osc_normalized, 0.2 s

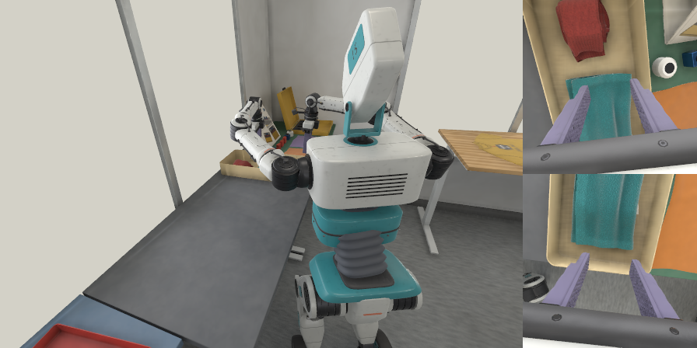R 561 58 175, 11 7 -99, 91 -40 7, 60. L 670 322 174, 26 1 -97, 89 -40 23, 60. Base. Camera -626 330 676, 88 -1 -47, -5 -100 -6

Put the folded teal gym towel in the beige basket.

[-0.026, 0.008, 0.040, 0.001, 0.020, 0.000, 0.06, -0.012, 0.029, 0.036, 0.010, 0.009, 0.002, 0.06, 0.000, 0.000, 0.000]
